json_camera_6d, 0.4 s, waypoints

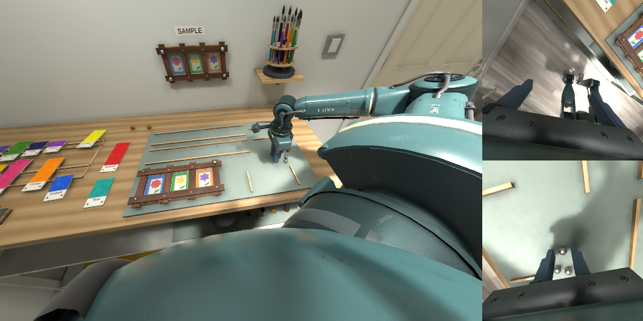R 133 -17 635, 0 67 74, -16 -73 66, 30. L -387 154 157, 0 67 74, 77 -48 43, 110. Base. Head -40 48. Camera 1349, 0 -67 -74
{"right": {"position": [0.133, -0.017, 0.635], "rotation": [-0.986, 0.123, -0.110, -0.165, -0.733, 0.660], "gripper": 0.030}, "left": {"position": [-0.387, 0.154, 0.157], "rotation": [-0.644, -0.568, 0.512, 0.765, -0.478, 0.431], "gripper": 0.110}, "base": [0.000, 0.000, 0.000], "head": [-0.698, 0.836]}

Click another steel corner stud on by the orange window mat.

{"right": {"position": [0.133, -0.017, 0.636], "rotation": [-0.986, 0.123, -0.110, -0.165, -0.733, 0.660], "gripper": 0.000}, "left": {"position": [-0.387, 0.154, 0.157], "rotation": [-0.644, -0.568, 0.512, 0.765, -0.479, 0.431], "gripper": 0.110}, "base": [0.000, 0.000, 0.000], "head": [-0.695, 0.835]}
